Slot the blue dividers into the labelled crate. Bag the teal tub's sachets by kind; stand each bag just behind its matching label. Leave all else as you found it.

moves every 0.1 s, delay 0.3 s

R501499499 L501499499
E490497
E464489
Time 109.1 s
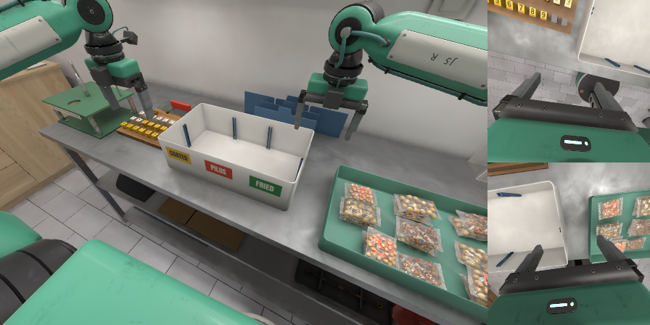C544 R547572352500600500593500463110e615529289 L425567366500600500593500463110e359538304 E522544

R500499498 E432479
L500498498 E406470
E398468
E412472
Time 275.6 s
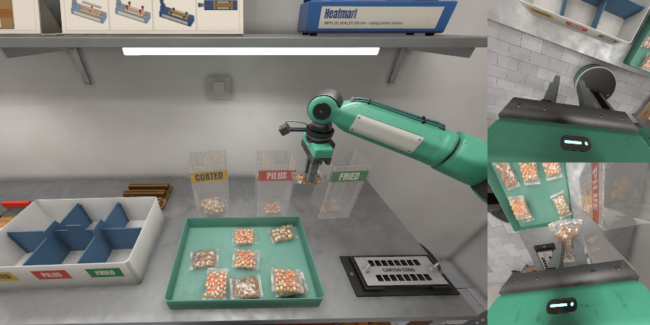C535 R550592369500600500496500600019e625557320 L374580277498599514598500517035e343573194 E491534

R546495527
R547500527501499500500
R547502527
R545502526e501499499
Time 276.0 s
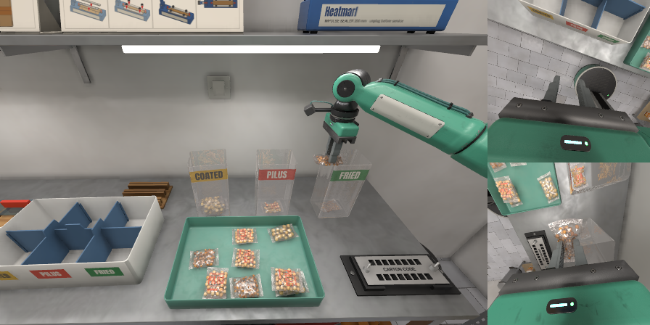C535 R568584381500600499496501600019e629553316 L374579277498599514598500517035e343572195 E491534

R537502522e499496501
R528501516
R515501508
hold
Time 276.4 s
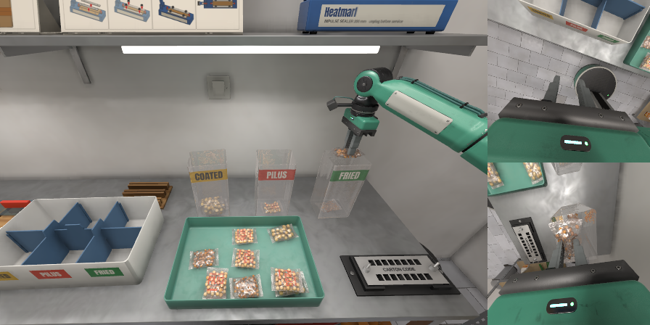C535 R587585393499600500495500600019e631554314 L374580277498599514598500517035e343573195 E491534

hold
R500499499
hold
hold
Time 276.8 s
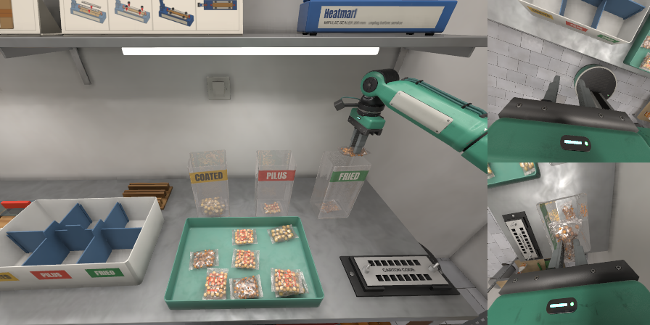C535 R592586396499600500495500600019e631554314 L374580277498599514598500517035e343573194 E491534

R500499499
R499499499
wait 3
R501507500
R502517500500499500500
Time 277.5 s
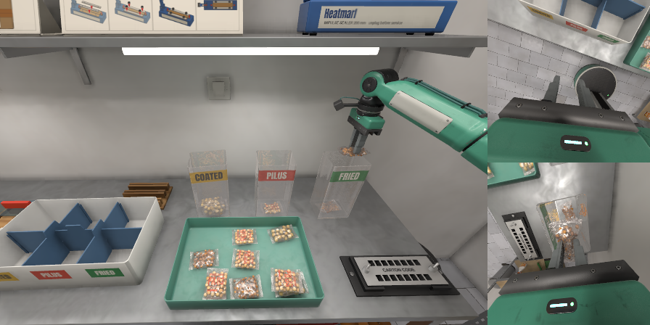C535 R592586396500600500495500600019e631554314 L374580277498599514598500517035e343573194 E491534

R502529500
R501536499
R501538499
R501534499
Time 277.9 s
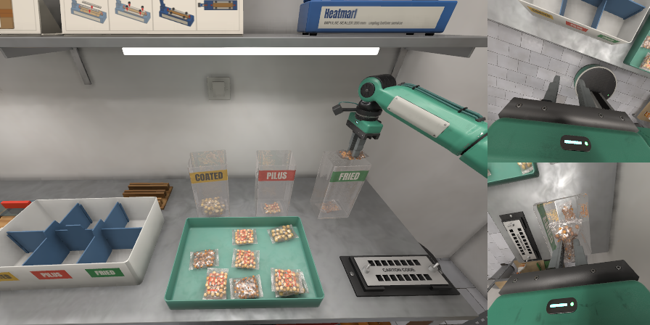C535 R592591397500600500494500600019e631556314 L374580277498599514598500517035e343573194 E491534

R500526499
R500518498500500500529
R500509498
R500502499
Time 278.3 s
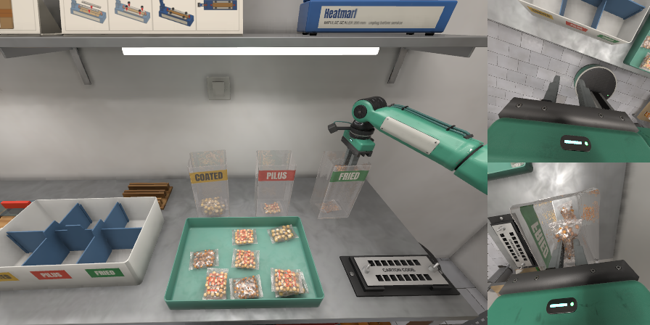C535 R593607397500600500494500600019e632562313 L374580277498599514598500517035e343573194 E491534

hold
hold
hold
R500496499e499495502
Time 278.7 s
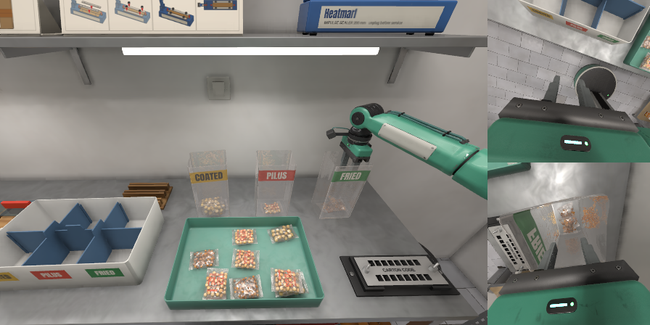C535 R593610397500600500494500600048e633564313 L374580277498599514598500517035e343573194 E491534

R500479499
R501460499
R499451498
R496454494
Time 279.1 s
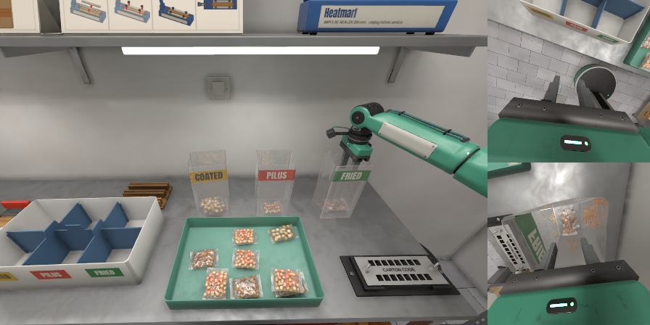C535 R592609397500600500494500600048e632562313 L374580277497599514598500517035e343572194 E491534

R486466482
R476480469500501500500e506493494
R470491461500502500500e510496489
R466499457500503500500
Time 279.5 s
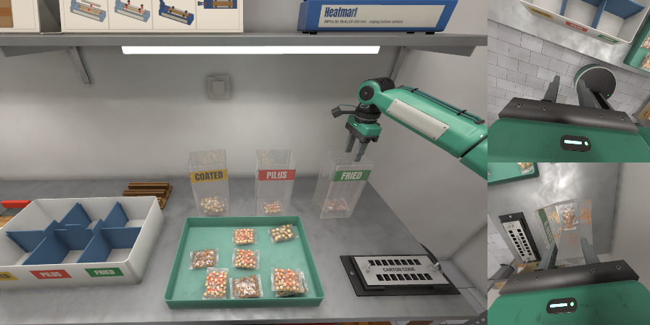C535 R591590395500600500494500600048e632557314 L374580277498599514598500517035e343572195 E491534

R466508457
R466513459499502500500
R468520460499503501500
R469525461
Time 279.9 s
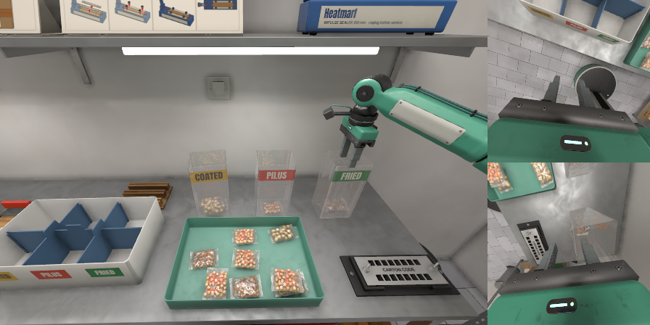C535 R578587379500600501497499600048e635555310 L374580277498599514598500517035e343573195 E491534

R470528461500502501500
R471529462500502500500
R471529463499502500500e499507503
R470530464499502501500e496507505
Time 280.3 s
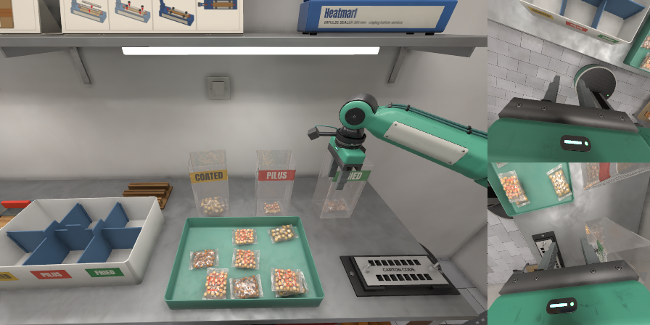C535 R565596362500600500500500600048e638559307 L374580277498599514598500517035e343573195 E491534

R471529464500502501500
R471529463500502501500
R471529463500502500500
R471529463499502500500
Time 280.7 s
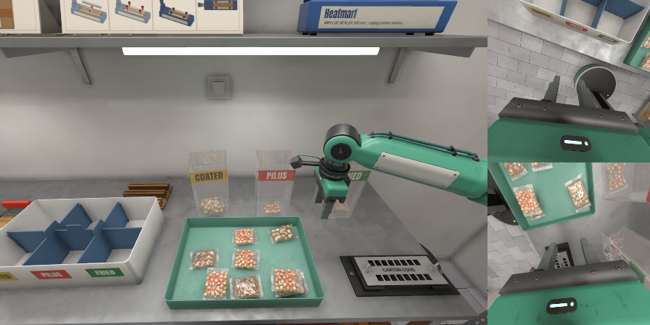C535 R552609347500600500503500600048e637562308 L374580277498599514598500517035e343573195 E491534

R471528464499502501500
R472527465500502501500
R476524468e481514516
R480520474500501501500e481510514
